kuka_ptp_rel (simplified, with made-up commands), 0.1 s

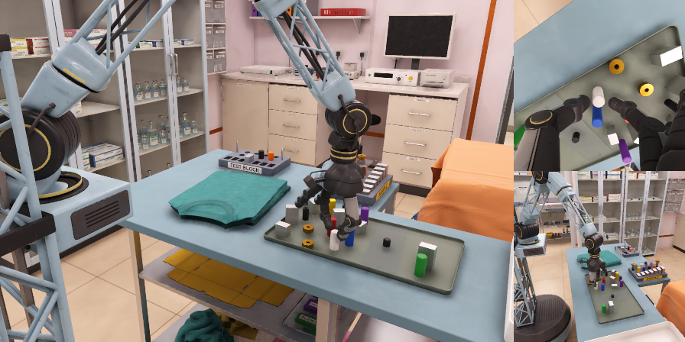R joints 52 37 4 107 0 36 -105, 486 -472 67, 2 4 -100, 56 83 4, 29, tips 0 -27 176, 30 124 157, 0 25 178, -30 123 159. Torso joints 504. Base. Camera -392 -756 537, 81 47 -34, 50 -86 0

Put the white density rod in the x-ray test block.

PTP_REL {A1 0.03, A2 0.06, A3 0.01, A4 0.11, A5 -0.01, A6 -0.20, A7 -0.01}
GRIP(20.0)
SET_thumb({thumb_x 0.0, thumb_y 1.6, thumb_z 0.0})
SET_middle({middle_x 0.0, middle_y -1.5, middle_z 0.0})
